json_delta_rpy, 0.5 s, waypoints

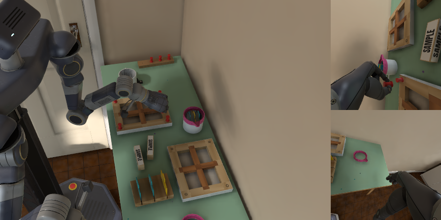R 406 -335 183, -8 16 -98, 97 -20 -11, 96, tips 15 -12 123, 21 106 124, 4 106 125, -13 107 122, -28 104 102. L 435 300 108, 16 55 -82, -97 25 -2, 2, tips 16 -33 124, 17 -56 126, 6 -45 63, -10 -43 56, -22 -42 51. Base. Camera 642 -655 1163, -14 66 -73, 98 22 2

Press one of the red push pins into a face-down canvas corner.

{"right": {"position": {"x": 0.0, "y": -0.1, "z": 0.0}}, "left": {"position": {"x": 55.8, "y": -109.0, "z": -17.9}, "rotation": {"roll": -0.3, "pitch": -0.3, "yaw": -6.7}, "grip": 0.00, "thumb": {"thumb_x": 1.5, "thumb_y": -11.9, "thumb_z": -3.6}, "index": {"index_x": 0.9, "index_y": 11.3, "index_z": -4.3}, "middle": {"middle_x": 0.0, "middle_y": 0.0, "middle_z": 0.7}, "ring": {"ring_x": -0.1, "ring_y": -0.3, "ring_z": -0.1}, "little": {"little_x": 0.5, "little_y": 0.4, "little_z": 0.5}}}
